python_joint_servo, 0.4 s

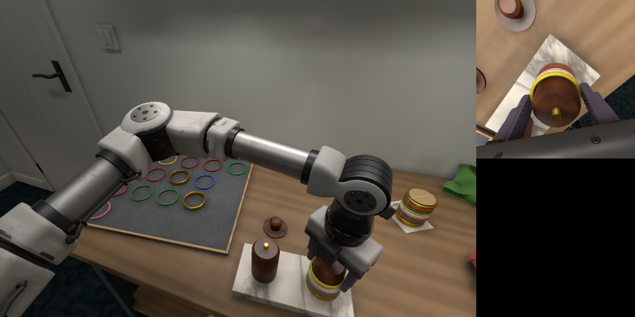R joints 2 102 90 98 79 89 -66, 564 -410 89, 0 0 -100, -55 -83 0, 67. Torso joints 581. Base. Camera 285 -335 538, 75 29 -60, 34 -94 -2
arm.servo_j([0.042, 1.776, 1.569, 1.705, 1.371, 1.547, -1.160])
arm.gripper.move(0.067)
torso.move(0.581)
base.move(0.000, 0.000, 0.000)

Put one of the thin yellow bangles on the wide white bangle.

arm.servo_j([0.039, 1.771, 1.573, 1.711, 1.378, 1.537, -1.162])
arm.gripper.move(0.078)
